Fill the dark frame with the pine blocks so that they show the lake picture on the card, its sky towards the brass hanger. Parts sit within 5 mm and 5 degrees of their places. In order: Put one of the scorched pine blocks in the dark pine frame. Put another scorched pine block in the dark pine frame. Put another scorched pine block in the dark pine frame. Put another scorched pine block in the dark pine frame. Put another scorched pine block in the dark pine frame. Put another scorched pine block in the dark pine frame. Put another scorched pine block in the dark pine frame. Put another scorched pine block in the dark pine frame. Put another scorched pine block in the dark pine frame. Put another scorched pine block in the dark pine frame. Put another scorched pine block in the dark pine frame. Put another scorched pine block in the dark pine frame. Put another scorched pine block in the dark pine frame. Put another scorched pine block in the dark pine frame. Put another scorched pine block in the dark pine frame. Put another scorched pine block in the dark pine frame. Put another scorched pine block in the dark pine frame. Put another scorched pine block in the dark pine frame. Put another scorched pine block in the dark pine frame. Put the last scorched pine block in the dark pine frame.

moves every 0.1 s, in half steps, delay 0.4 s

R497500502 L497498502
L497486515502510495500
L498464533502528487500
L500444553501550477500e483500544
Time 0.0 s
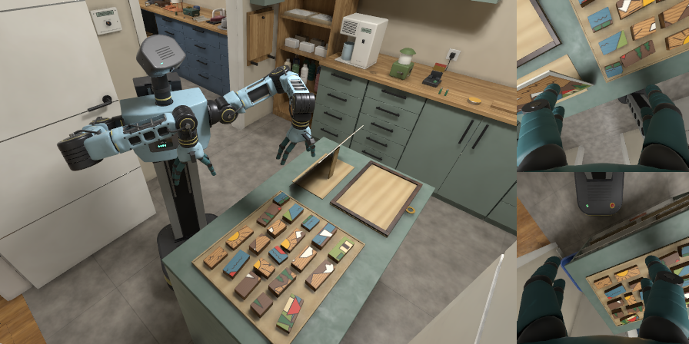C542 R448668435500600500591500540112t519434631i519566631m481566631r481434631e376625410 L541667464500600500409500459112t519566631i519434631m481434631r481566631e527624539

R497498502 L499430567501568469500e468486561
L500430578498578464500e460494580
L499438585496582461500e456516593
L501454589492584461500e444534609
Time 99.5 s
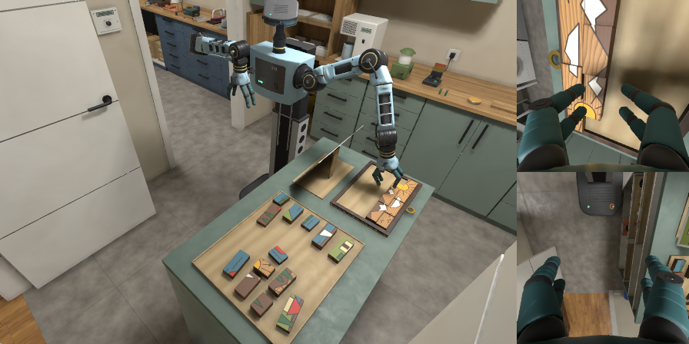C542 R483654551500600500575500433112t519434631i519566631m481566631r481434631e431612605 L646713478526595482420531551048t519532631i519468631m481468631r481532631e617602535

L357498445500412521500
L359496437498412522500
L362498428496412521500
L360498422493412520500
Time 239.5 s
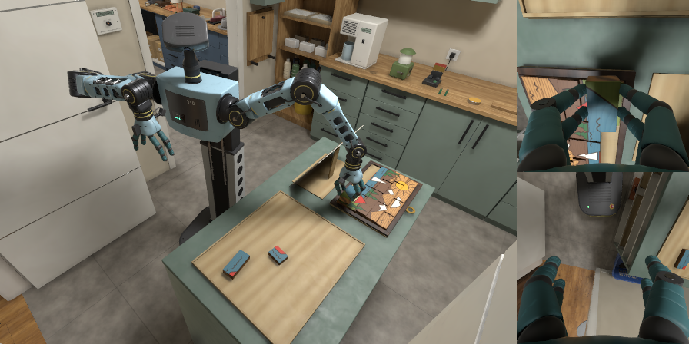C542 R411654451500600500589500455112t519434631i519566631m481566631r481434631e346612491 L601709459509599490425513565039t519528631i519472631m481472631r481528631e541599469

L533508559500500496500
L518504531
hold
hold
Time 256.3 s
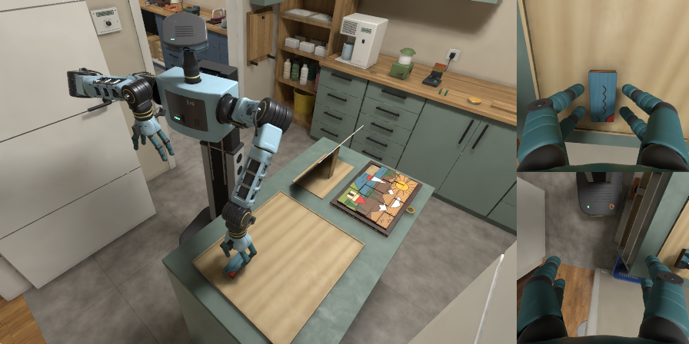C542 R410654451500600500589500455112t519434631i519566631m481566631r481434631e346612491 L489718385500600500582500443051t519534631i519466631m481467631r481534631e514608433

hold
Lt500495500i500505500m500505500r500495500
L499500503
Lt500495500i500505500m500505500
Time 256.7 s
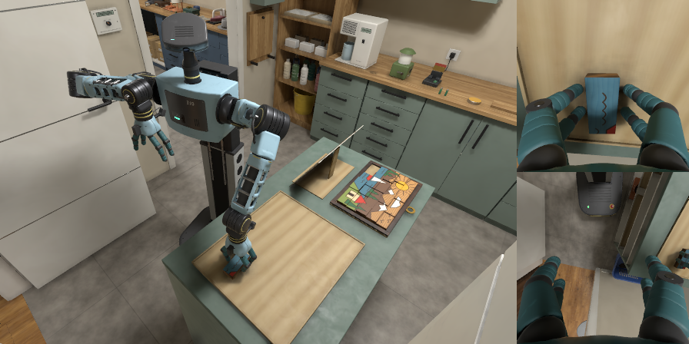C542 R410654451500600500589500455112t519434631i519566631m481566631r481434631e346612491 L489723385500600500582500443053t519535631i519466631m481466631r481534631e512611431

L499496503t500495500i500505500m500505500r500495500
L499492503t500495500i500505500m500505500r500495500
L499484503t500501500i500499500m500501500r500499500
L499464503t500497499i500506499m500506498r500495499
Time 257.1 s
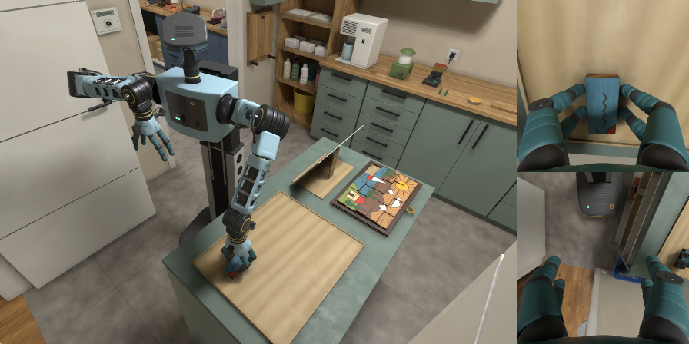C542 R410654451500600500589500455112t519434631i519566631m481566631r481434631e346612491 L489724385500600500582500443045t519531631i519469631m481470631r481531631e512611431

L507442505t500493499i500512498m500512497r500489498
L541430521499500498500t500490498i500516496m500516496r500485496
L581430539498502497500r500485496
L622450558
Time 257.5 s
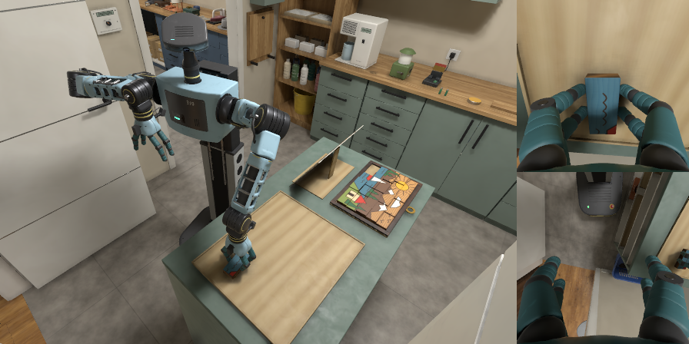C542 R410654451500600500589500455112t519434631i519566631m481566631r481434631e346612491 L489722385500600500582500443043t519529631i519470631m481471632r481529631e513611431

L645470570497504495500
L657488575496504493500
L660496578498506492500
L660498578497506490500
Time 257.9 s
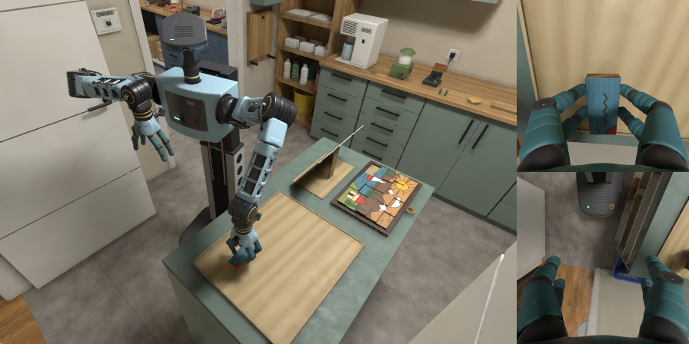C542 R410654451500600500589500455112t519434631i519566631m481566631r481434631e346612491 L496712388501600499582499442039t519528631i519472631m481473631r481528631e518604437

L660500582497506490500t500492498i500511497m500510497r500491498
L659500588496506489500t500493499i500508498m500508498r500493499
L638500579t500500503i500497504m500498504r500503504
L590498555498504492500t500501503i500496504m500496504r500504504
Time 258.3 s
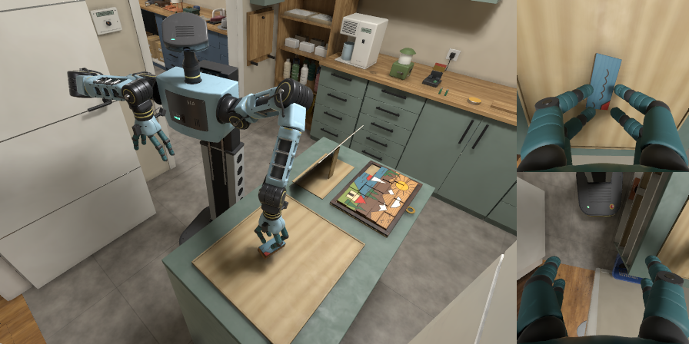C542 R411654451500600500589500455112t519434631i519566631m481566631r481434631e346612491 L520710398503600496580495441022t519521629i519482628m481484628r481517628e530599450

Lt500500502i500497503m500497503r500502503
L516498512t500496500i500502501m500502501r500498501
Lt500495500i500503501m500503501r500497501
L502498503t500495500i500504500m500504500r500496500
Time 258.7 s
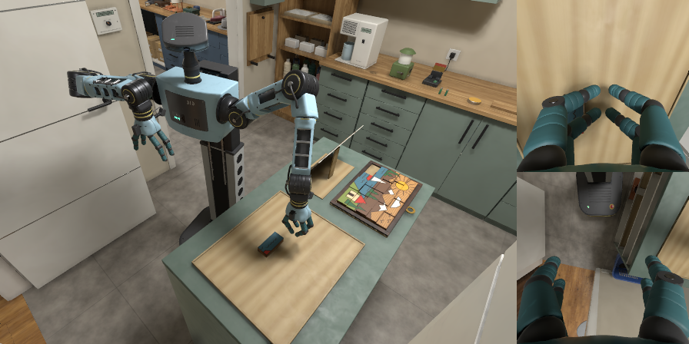C542 R411654451500600500589500455112t519434631i519566631m481566631r481434631e346612491 L544710410507600494578491438013t519516630i519487629m481489629r481513629e536596462

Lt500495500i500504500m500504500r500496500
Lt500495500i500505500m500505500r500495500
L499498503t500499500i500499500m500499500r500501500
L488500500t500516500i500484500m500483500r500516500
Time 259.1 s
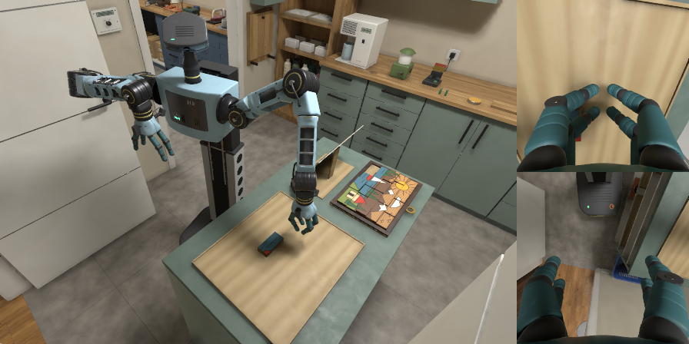C542 R410654451500600500589500455112t519434631i519566631m481566631r481434631e346612491 L547710412508599494578490438009t519513631i519487631m481489631r481513631e537596464

L472502495t500524500i500477500m500475500r500524500
L444504490502502503500t500520500
L418508484504504507500i500489500r500511500
L397514480508506510500
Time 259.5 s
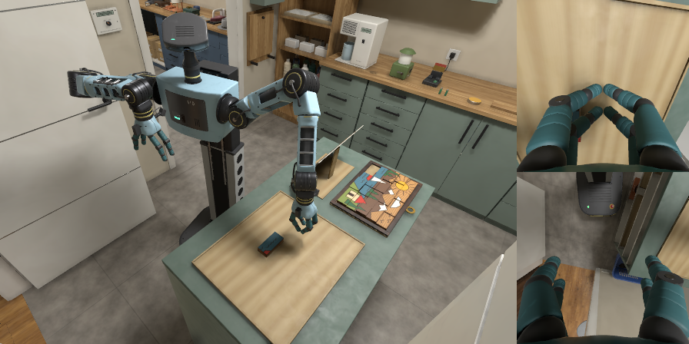C542 R411654451500600500589500455112t519434631i519566631m481566631r481434631e346612491 L547710413509599494578489438003t519509631i519490631m481491631r481510631e536596464

L384522477509508511500
L393526480509508511500
L411524483506506510500
L440516490
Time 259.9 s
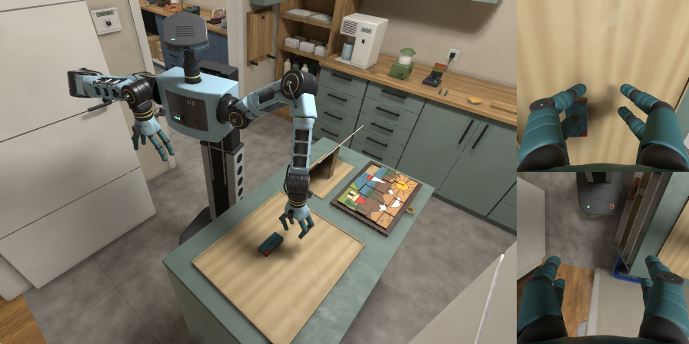C542 R410654451500600500589500455112t519434631i519566631m481566631r481434631e346612491 L539711410507600495577491437046t519532631i519469631m481469631r481531631e535596461

hold
hold
hold
L498500501501500502500
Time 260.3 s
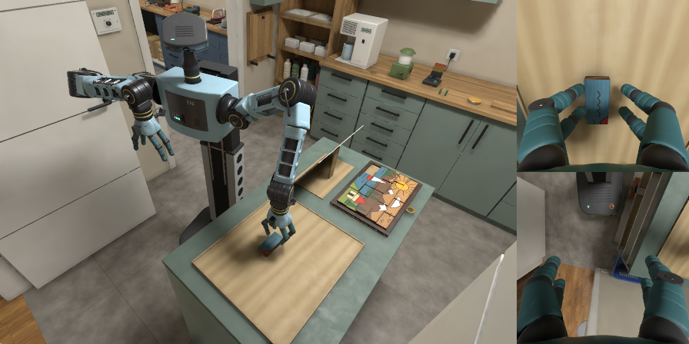C542 R410654451500600500589500455112t519434631i519566631m481566631r481434631e346612491 L523715407502600499575498434048t519532631i519468631m481467631r481532631e533599454

hold
hold
L499498503
Lt500502500i500498500m500498500r500502500
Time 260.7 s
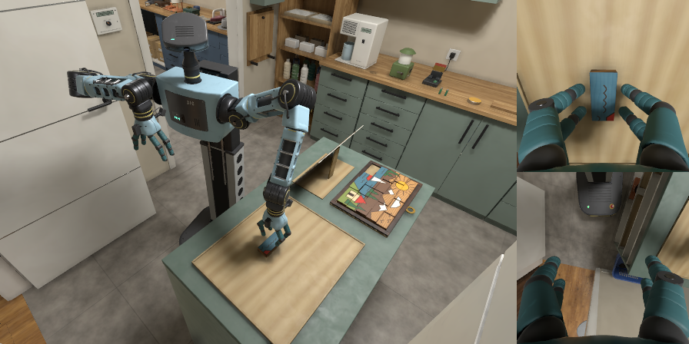C542 R411654451500600500589500455112t519434631i519566631m481566631r481434631e346612491 L520716407500600500575499433048t519532631i519468631m481467631r481532631e533600452

L500512504i500497500
L502532503t500502500r500502500
L501542502
L501540502
L499526503
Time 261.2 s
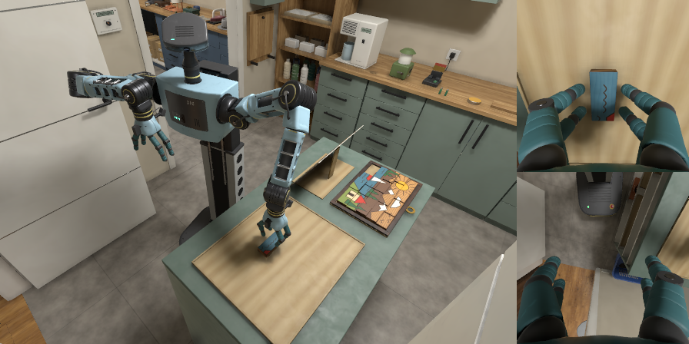C542 R411654451500600500589500455112t519434631i519566631m481566631r481434631e346612491 L520716406500600500575500433049t519533631i519468631m481467631r481532631e533601452

hold
L499504503
hold
hold
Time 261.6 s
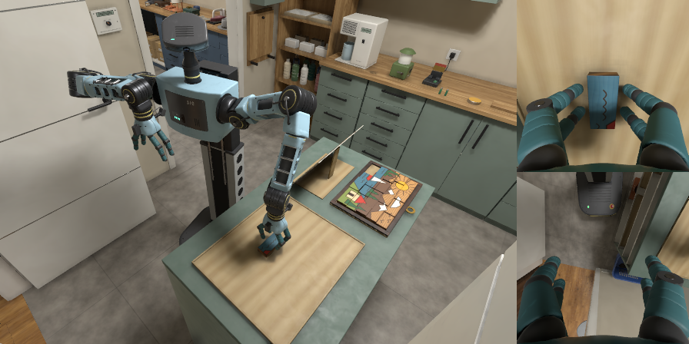C542 R411654451500600500589500455112t519434631i519566631m481566631r481434631e346612491 L520722406500600501574500433052t519534631i519466631m481466631r481534631e534605450

hold
Lt500495500i500505500m500505500r500495500
L499500503
L499498503t500495500i500505500m500505500r500495500
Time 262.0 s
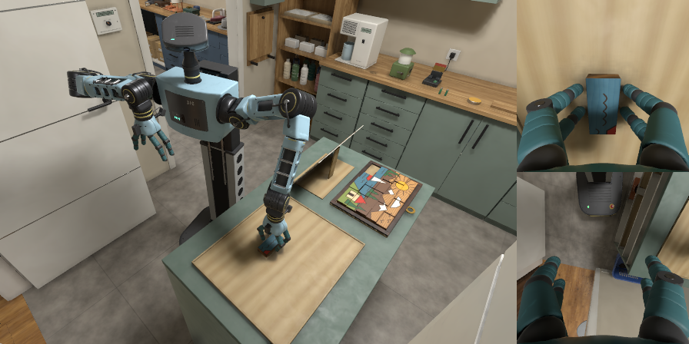C542 R410654451500600500589500455112t519434631i519566631m481566631r481434631e346612491 L520723406500600500575500433053t519534631i519466631m481466631r481534631e534606449

L499496503t500495500i500505500m500505500r500495500
L499492503t500495500i500505500m500505500r500495500
L499484503t500499500i500502500m500502500r500498500
L500462504t500496498i500508498m500508498r500493498
L508440507t500492498i500514497m500514497r500487497
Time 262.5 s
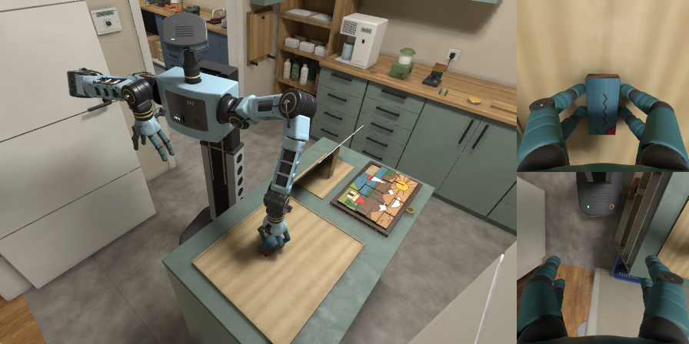C542 R410654451500600500589500455112t519434631i519566631m481566631r481434631e346612491 L520724406500600500575500433044t519530631i519470631m481470631r481530631e534606449

L546428518496500497500t500490498i500516496m500516496r500484496
L592432533495500496500t500490498
L635452549494500494500r500485496
L658472561493500492500
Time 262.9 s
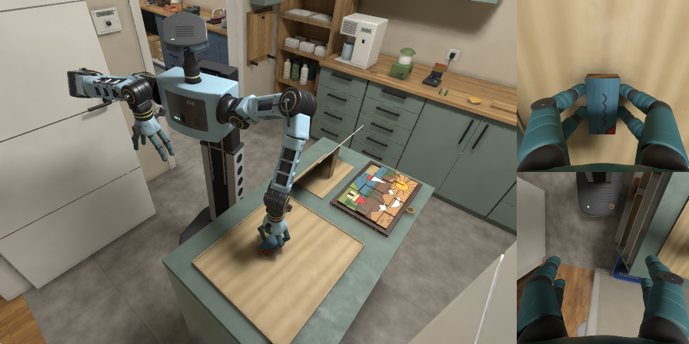C542 R411654451500600500589500455112t519434631i519566631m481566631r481434631e346612491 L520722406500600500575500433041t519528631i519471631m481471631r481528632e534605450

L665488575492500490500
L663496588491500489500
L656498603490498487500
L650498613490498487500
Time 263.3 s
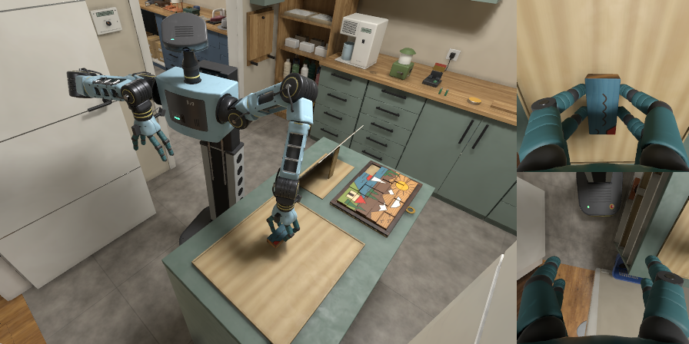C542 R410654451500600500589500455112t519434631i519566631m481566631r481434631e346612491 L531711410501600498574497433039t519527631i519472631m481472631r481527631e535597460

L642498623492498486500
L631498624493498488500
L609498609494500490500
L582500589
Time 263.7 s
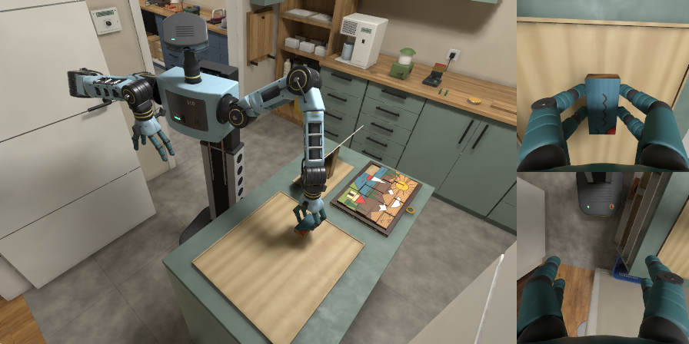C542 R411654451500600500589500455112t519434631i519566631m481566631r481434631e346612491 L556710421506600493574491434039t519527631i519472631m481472631r481527631e540596472

L551500559
hold
L510498513501498497500
hold
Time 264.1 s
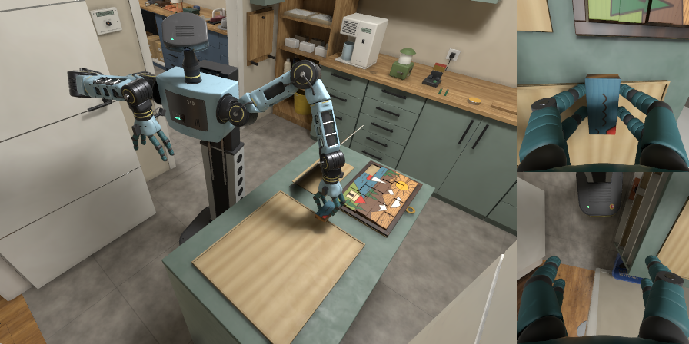C542 R411654451500600500589500455112t519434631i519566631m481566631r481434631e346612491 L577710439511599488574484435039t519527631i519472631m481472631r481527631e543596486

hold
hold
hold
B495501500
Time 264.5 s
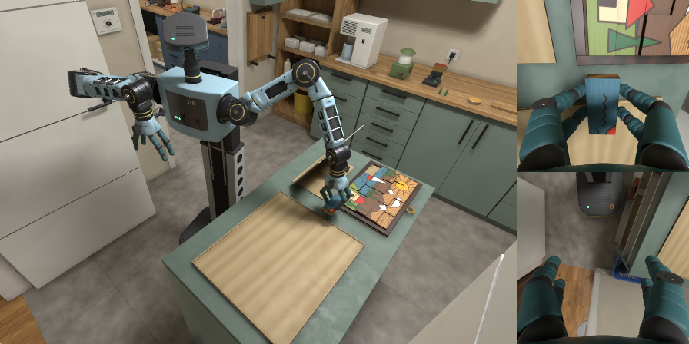C542 R411654451500600500589500455112t519434631i519566631m481566631r481434631e346612491 L584710446513598488574482435039t519527631i519472631m481472631r481527631e544598491

B486504500
B475507500
B466509500
B456511500
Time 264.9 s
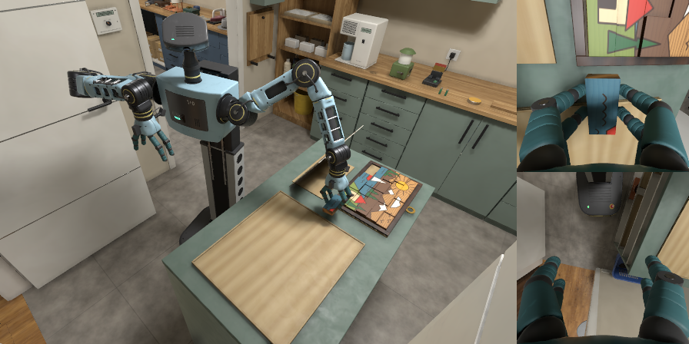C542 R411654451500600500589500455112t519434631i519566631m481566631r481434631e346612491 L584710446514598488574482435039t519527631i519472631m481472631r481527631e544597491

B448514499
B441516499
B437517499
B433518500
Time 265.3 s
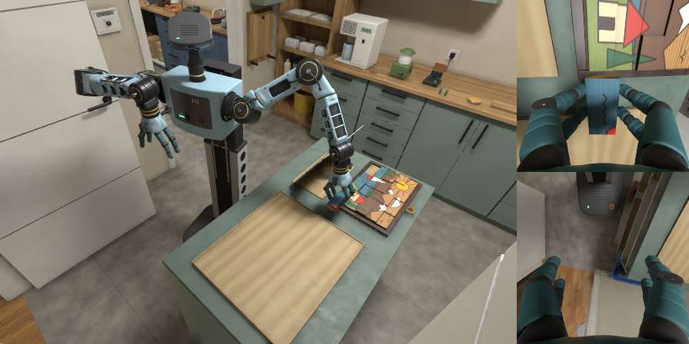C542 R416654457500600500589500455112t519434631i519566631m481566631r481434631e352612497 L590710453514598488574482435039t519527631i519472631m481472631r481527631e550598498

B430519500
B429519500
B431518499
B434517499
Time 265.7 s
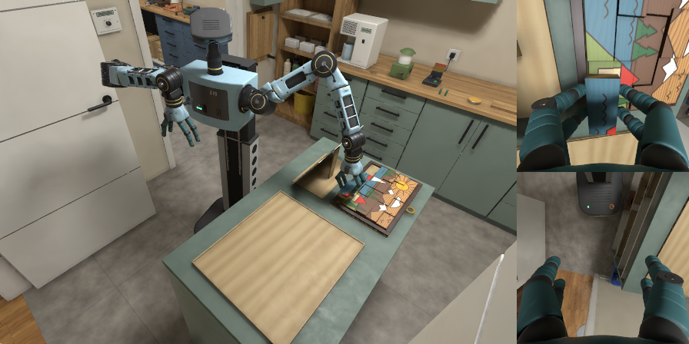C542 R432654476500600500589500455112t519434631i519566631m481566631r481434631e368612515 L606710470514598488574482435039t519527631i519472631m481472631r481527631e566598515

B438516499
B444515500
B451513500
B459511500
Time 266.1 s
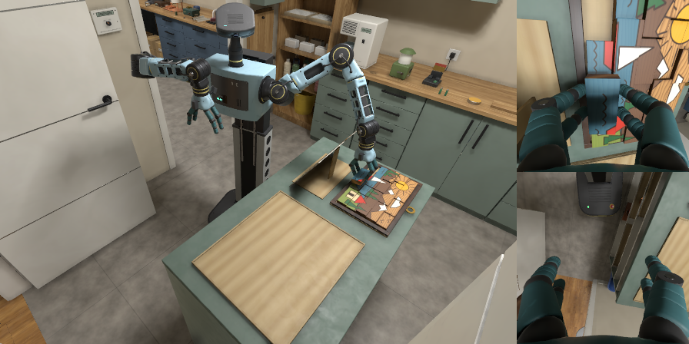C542 R452654498500600500589500455112t519434631i519566631m481566631r481434631e388612537 L626710493513598488574482435039t519527631i519472631m481472631r481527631e586597537

B468509500
B479506500
B490503500
hold
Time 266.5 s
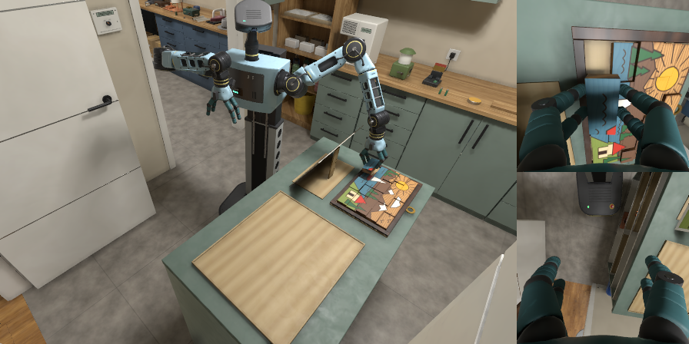C542 R468654516500600500589500454112t519434631i519566631m481566631r481434631e403612555 L641710511513598488574482435039t519527631i519472631m481472631r481527631e602597555

hold
hold
hold
hold
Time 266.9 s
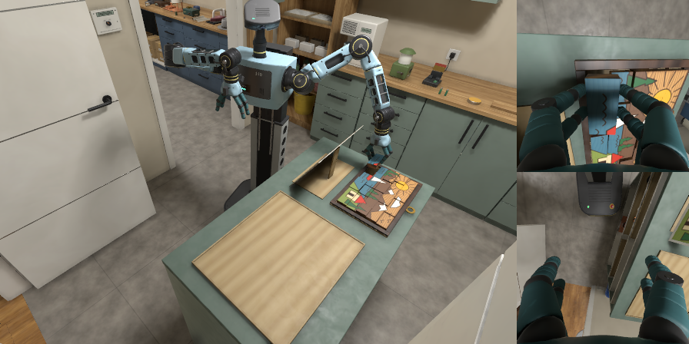C542 R475654524500600500589500454112t519434631i519566631m481566631r481434631e410612563 L649710518513598488574482435039t519527631i519472631m481472631r481527631e608597562

hold
hold
hold
L497512504
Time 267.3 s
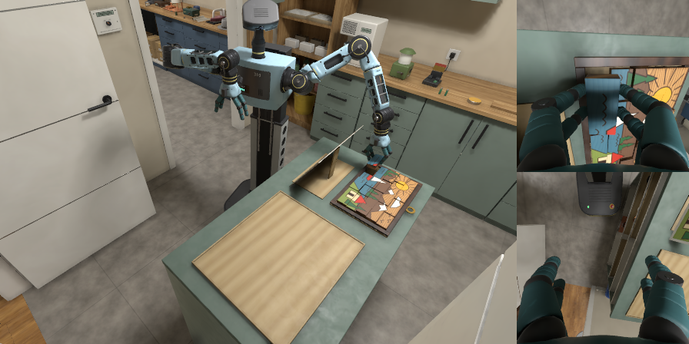C542 R474654523500600500589500454112t519434631i519566631m481566631r481434631e410612563 L648710517514598488574482435039t519527631i519472631m481472631r481527631e608597562

L499528507501502502500
L499544507
L497548504
L493540499
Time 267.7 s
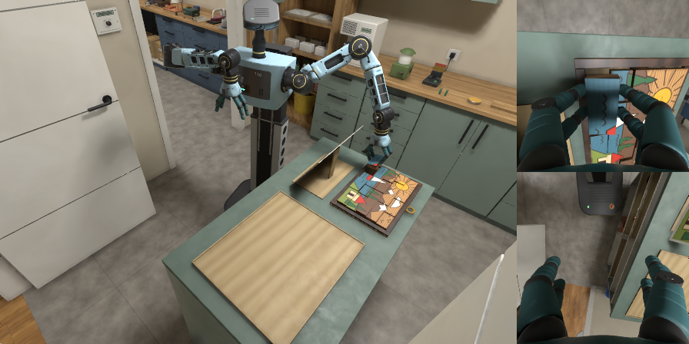C542 R475654523500600500589500454112t519434631i519566631m481566631r481434631e410612563 L648710517513598488574482435039t519527631i519472631m481472631r481527631e608597562

L490526494
L491520496
L494518497
L499516498
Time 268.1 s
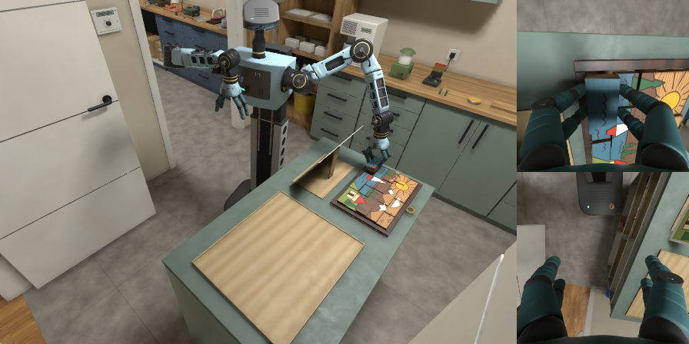C542 R475654523500600500589500454112t519434631i519566631m481566631r481434631e410612563 L648716518512599488574483434039t519527631i519472631m481472631r481527631e611601560

L503512498
hold
L500504500
hold
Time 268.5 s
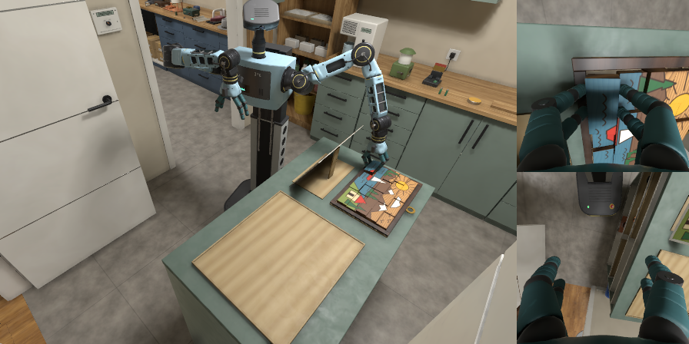C542 R474654523500600500589500454112t519434631i519566631m481566631r481434631e410612563 L647720517513599488573483434039t519527631i519472631m481472631r481527631e612603557

L500502500
hold
hold
Lt500493498i500512497m500512497r500489497
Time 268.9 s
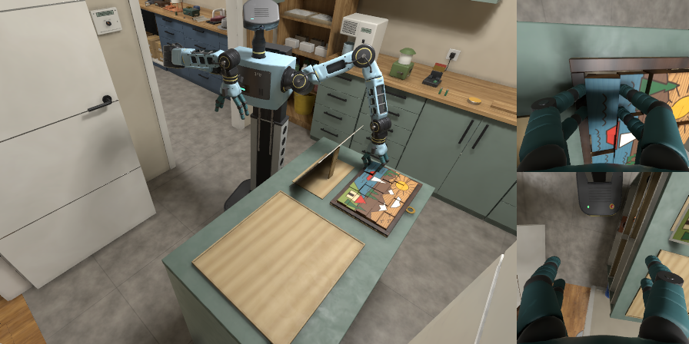C542 R475654523500600500589500454112t519434631i519566631m481566631r481434631e410612563 L647722517513599489573483434039t519527631i519472631m481472631r481527631e612604556

L498500501t500498499i500504499m500504499r500496499
L498498501t500501500i500499500m500499500r500501500
L498492501t500503500i500497500m500497500r500503500
L498482501t500503500i500496500m500496500r500503500
L498466501
L497440504t500502500r500503500
L501418506r500502500
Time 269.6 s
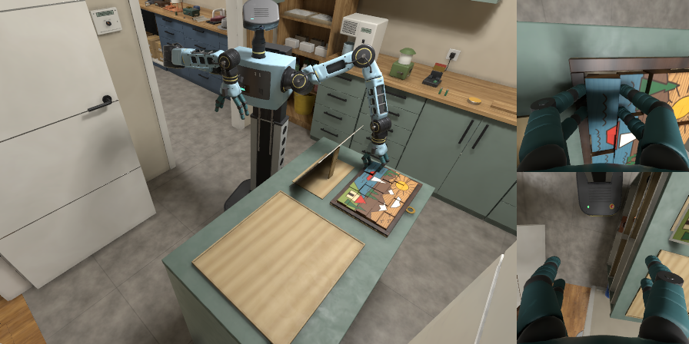C542 R475654523500600500589500454112t519434631i519566631m481566631r481434631e410612563 L647722516512599489573483434041t519529631i519471631m481471631r481529631e612604556

L517392523506500506500
L538378543510500513500
L565382571514500517500
L580400590516500521500e500514566
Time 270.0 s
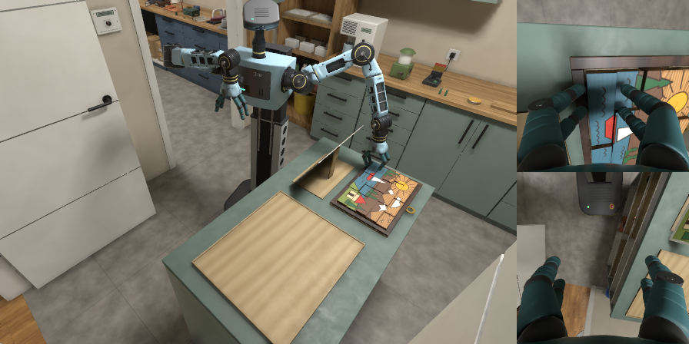C542 R475654523500600500589500454112t519434631i519566631m481566631r481434631e410612563 L647718516513599488573483434047t519532631i519468631m481468631r481531631e611601557

L581426592514500517500e509524545
L567448579512500514500e513524527
L543470552
L521484529
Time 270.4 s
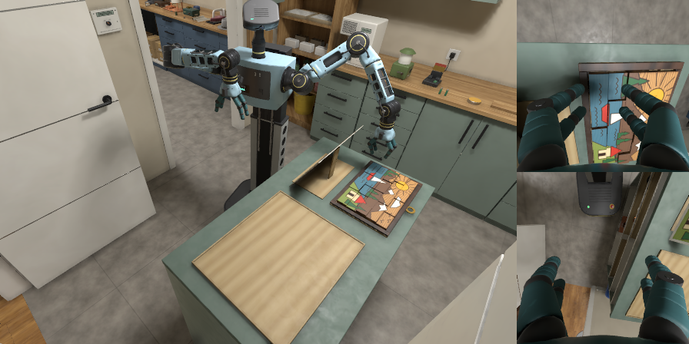C542 R474654523500600500589500454112t519434631i519566631m481566631r481434631e410612563 L652700521509599492574488434049t519532631i519467631m481467631r481533631e607596568

L507494512
hold
hold
hold
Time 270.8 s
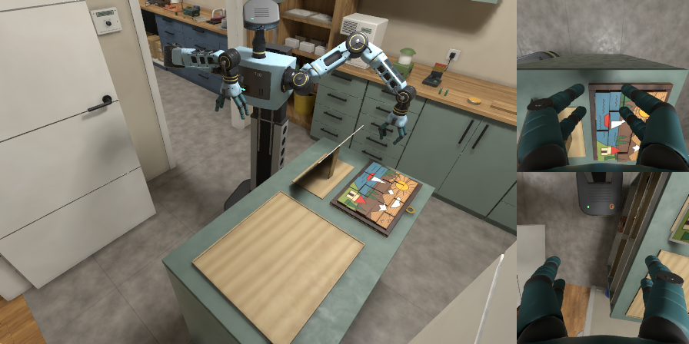C542 R475654523500600500589500454112t519434631i519566631m481566631r481434631e410612563 L663691534500600499574499433049t519532631i519467631m481467631r481533631e608599574

hold
hold
hold
hold
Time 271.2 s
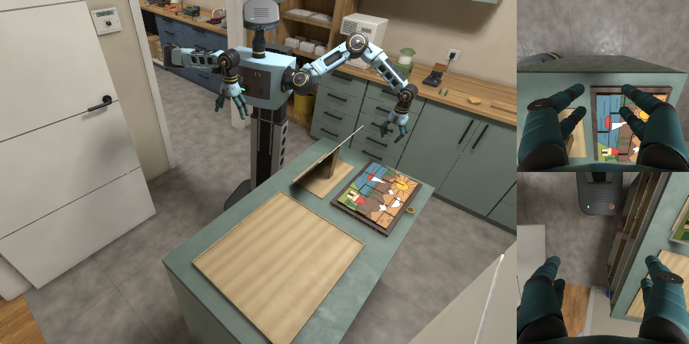C542 R475654523500600500589500454112t519434631i519566631m481566631r481434631e410612563 L664690535500600500574500433049t519532631i519467631m481467631r481533631e608599574

hold
hold
hold
hold
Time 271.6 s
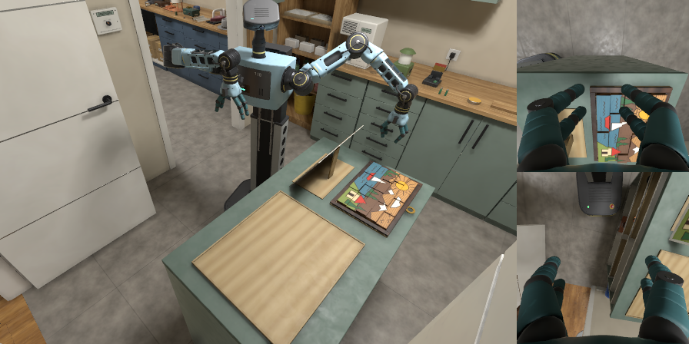C542 R475654523500600500589500454112t519434631i519566631m481566631r481434631e410612563 L664690535500600500574500433049t519532631i519467631m481467631r481533631e608599574

hold
hold
hold
hold
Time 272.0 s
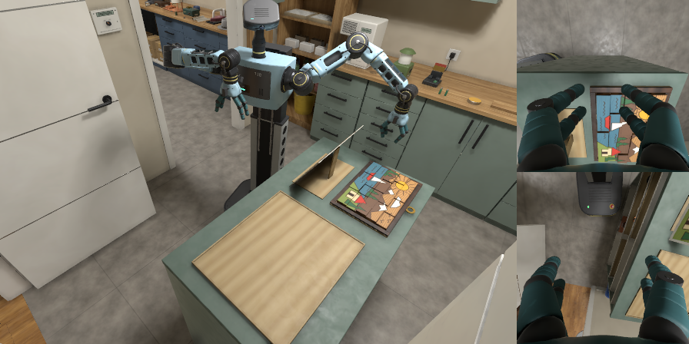C542 R475654523500600500589500454112t519434631i519566631m481566631r481434631e410612563 L664690535500600500574500433049t519532631i519467631m481467631r481533631e608599574

done
